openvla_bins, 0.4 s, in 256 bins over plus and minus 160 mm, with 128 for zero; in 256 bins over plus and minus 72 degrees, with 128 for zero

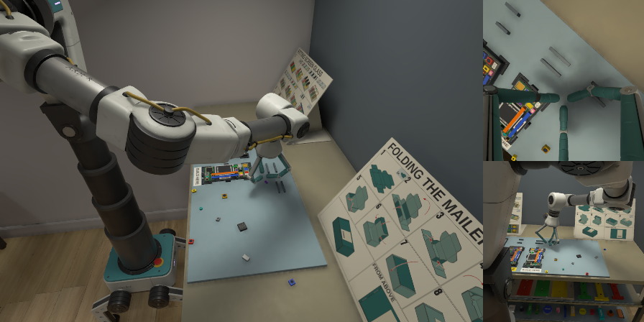R 74 65 927, -4 68 73, 30 71 -64, 16, tips 0 -14 167, 12 7 167, -12 7 167. Base. Camera 633, -4 -79 -61

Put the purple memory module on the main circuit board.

129 131 128 129 125 125 24 128 128 128 128 128 128 128 128 128 128 128 128
